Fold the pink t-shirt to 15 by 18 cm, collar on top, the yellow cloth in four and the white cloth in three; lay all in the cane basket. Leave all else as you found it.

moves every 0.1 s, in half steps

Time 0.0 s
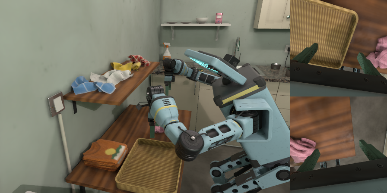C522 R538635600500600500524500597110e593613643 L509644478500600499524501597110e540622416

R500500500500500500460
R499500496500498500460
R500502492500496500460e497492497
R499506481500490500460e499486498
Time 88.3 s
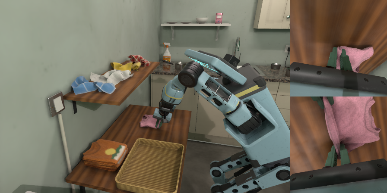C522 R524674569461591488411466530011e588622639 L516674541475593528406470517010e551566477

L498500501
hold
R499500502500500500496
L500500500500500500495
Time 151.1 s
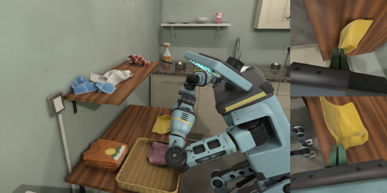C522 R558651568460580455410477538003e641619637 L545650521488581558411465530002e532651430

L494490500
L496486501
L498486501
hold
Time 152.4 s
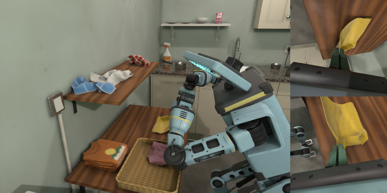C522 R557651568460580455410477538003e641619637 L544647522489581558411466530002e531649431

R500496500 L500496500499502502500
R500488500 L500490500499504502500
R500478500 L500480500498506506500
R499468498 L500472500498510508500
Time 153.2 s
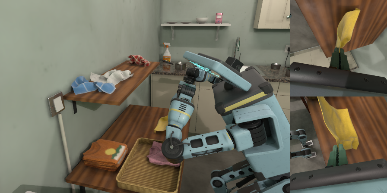C522 R556638567460580456411477539003e636618637 L543636521488580559421457543002e528641433

R487458494499502502500 L489462495501510511500
R483458493499502504500 L485464494502510509500
R479458492499502504500 L479464492502510509500
R473460492499502504500 L476466491501508511500
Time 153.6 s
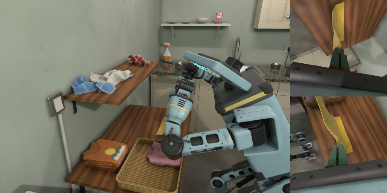C522 R552629566457579456412475540003e629618636 L539627520487579560428451548002e527636432

R471462492499502504500 L474466490501508511500
R471462492499502504500 L474466490502508509500
R469462491499502504500 L472466490502508509500
R469464491499502504500e463488491 L471468492501508511500
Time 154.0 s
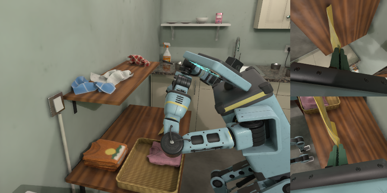C522 R545620564455577456413473542003e619617635 L533620517485577562435445552002e526631430

R469466491500504506500e467482491 L471468492501508511500
R469466493500504506500e467488491 L471468494501506511500
R468468495500504506500 L469468493503506511500
R466468494500504506500 L466470494503506511500
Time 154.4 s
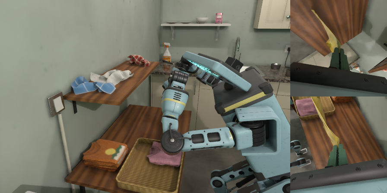C522 R538613563450575457416469544003e612614632 L527613516482575564442439555002e525627428

R464468494500504506500 L464470494503504511500
R464468496500504506500 L462470495501504511500
R462472495500504506500 L462470495501504511500
R462472495500504506500 L462470495504506509500
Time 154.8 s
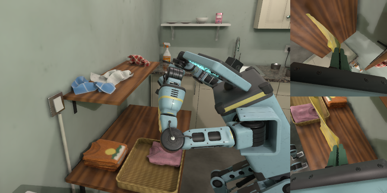C522 R530606562446573459418465546003e604612629 L519606515478572565449434556002e525624427

R464476496499504504500 L464474496504504509500
R468480495499504504500 L468480497502504509500
R478486498 L475486499500502506500
R487490500501500502500 L485490500501502504500
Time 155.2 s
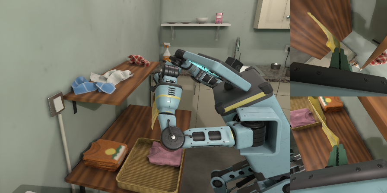C522 R524603561443572460420464548003e599610626 L512603514477571567454431556002e525621427

R494496500501500502500
L498500499
hold
hold
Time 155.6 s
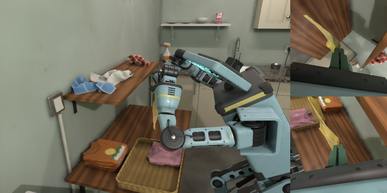C522 R524602561443572460420463548003e598610626 L512602514476570567455431556002e525621427

hold
hold
hold
hold
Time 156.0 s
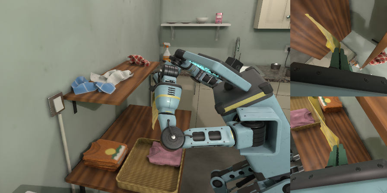C522 R524602561443572460420463548003e598610626 L512602514476570567455431556002e525621426

hold
hold
hold
hold
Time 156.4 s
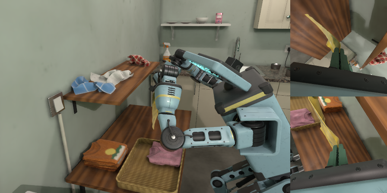C522 R524602561443572460420463548003e598610626 L512602514476570567455431556002e525621426

hold
hold
hold
hold
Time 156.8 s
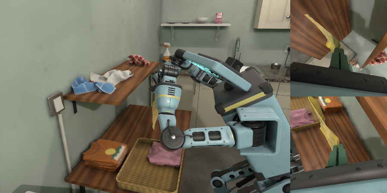C522 R524602561443572460420463548003e598610626 L512602514476570567455431556002e525621426

hold
hold
hold
hold
hold
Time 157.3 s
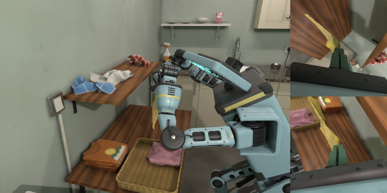C522 R524602561443572460420463548003e598610626 L512602514476570567455431556002e525621426

hold
hold
hold
hold
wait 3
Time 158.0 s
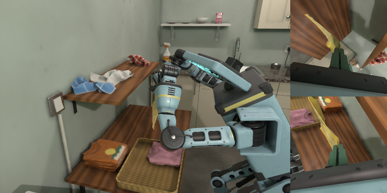C522 R524602561443572460420463548003e598610626 L512602514476570567455431556002e525621426

hold
hold
hold
hold
Le500492492
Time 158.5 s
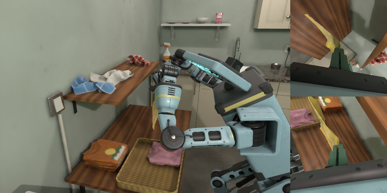C522 R524602561443572460420463548003e598610626 L512602514476570567455431556002e525621426

Le501476473
Le503458459
Le505454460
Le508452459
